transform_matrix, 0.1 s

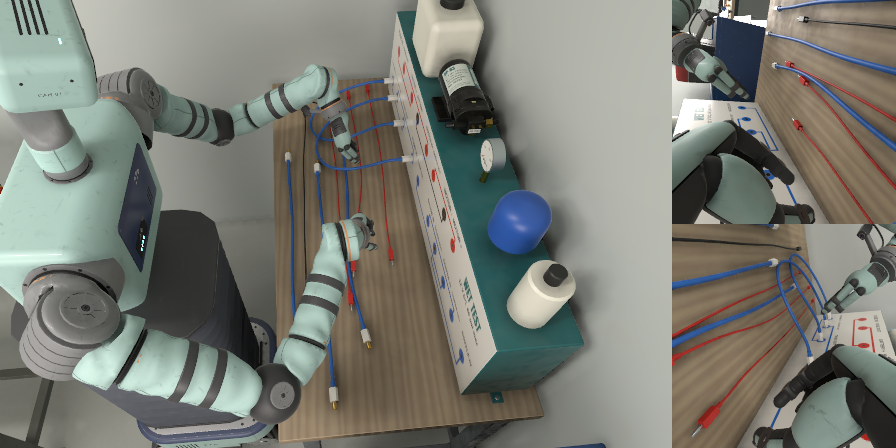R 516 56 133, 54 1 -84, -2 100 0, 12, tips 13 22 104, 13 57 106, 6 37 62. L 505 311 138, 54 0 -84, 0 100 1, 12, tips 13 -22 104, 13 -56 106, 6 -37 62. Base. Camera 386 -501 1011, 5 57 -82, 100 -8 0
right matrix: -0.840 -0.016 0.542 0.516 -0.012 1.000 0.012 0.056 -0.542 0.004 -0.840 0.133; gripper: 0.012; thumb: 0.013 0.022 0.104; index: 0.013 0.057 0.106; middle: 0.006 0.037 0.062
left matrix: -0.843 0.005 0.539 0.505 0.007 1.000 0.003 0.311 -0.539 0.006 -0.843 0.138; gripper: 0.012; thumb: 0.013 -0.022 0.104; index: 0.013 -0.056 0.106; middle: 0.006 -0.037 0.062
base: 0.000 0.000 0.000

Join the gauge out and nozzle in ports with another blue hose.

right matrix: -0.841 -0.016 0.541 0.516 -0.012 1.000 0.011 0.056 -0.541 0.003 -0.841 0.133; gripper: 0.013; middle: 0.005 0.037 0.061
left matrix: -0.843 0.005 0.538 0.505 0.006 1.000 0.001 0.311 -0.538 0.005 -0.843 0.138; gripper: 0.013; index: 0.012 -0.056 0.105
base: -0.009 -0.052 0.000
